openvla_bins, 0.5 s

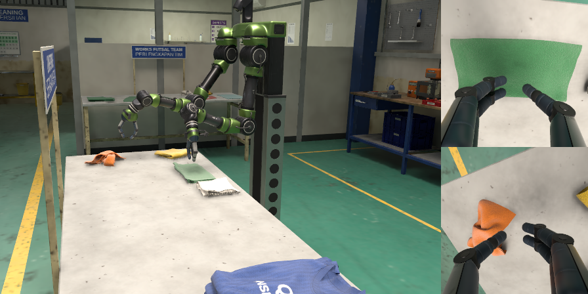R -527 -64 2387, -15 97 18, 98 11 18, 26, tips 0 -22 145, 12 21 147, -12 21 147. L -140 52 2134, -1 97 23, 32 23 -92, 26, tips 0 22 145, 12 -21 146, -12 -21 146. Base. Camera 1441, 1 -97 -23

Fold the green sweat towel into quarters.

128 128 127 128 128 128 52 128 128 128 128 128 128 128 128 128 128 129 127 128 128 128 51 128 128 128 128 128 128 128 128 128 128 113 128
